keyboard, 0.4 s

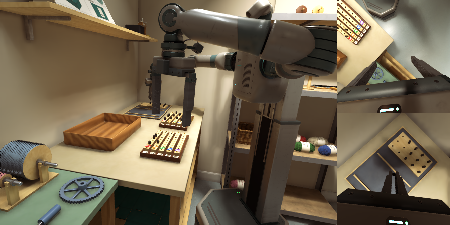R -135 323 1668, -15 94 31, 91 0 42, 11. L 12 163 573, 0 100 0, 64 0 -77, 128. Base. Camera 1229, 1 26 97, 100 -5 0

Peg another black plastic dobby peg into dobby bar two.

R> d17 s96 e6 x4
